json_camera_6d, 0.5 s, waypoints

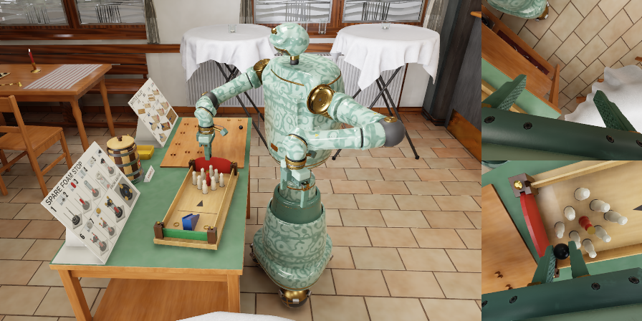R -145 -21 1622, 2 86 51, -16 51 -85, 23. L 184 119 1260, 2 86 51, 46 44 -77, 110. Base. Camera 942, -2 -86 -51
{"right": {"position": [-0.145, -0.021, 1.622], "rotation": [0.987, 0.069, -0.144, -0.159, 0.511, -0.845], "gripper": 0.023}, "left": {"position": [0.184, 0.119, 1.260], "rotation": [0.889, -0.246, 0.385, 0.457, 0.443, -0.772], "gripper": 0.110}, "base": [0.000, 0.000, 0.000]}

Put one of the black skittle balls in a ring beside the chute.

{"right": {"position": [-0.146, 0.010, 1.585], "rotation": [0.987, 0.073, -0.142, -0.159, 0.500, -0.851], "gripper": 0.000}, "left": {"position": [0.184, 0.119, 1.260], "rotation": [0.889, -0.245, 0.386, 0.457, 0.443, -0.771], "gripper": 0.110}, "base": [0.000, 0.000, 0.000]}
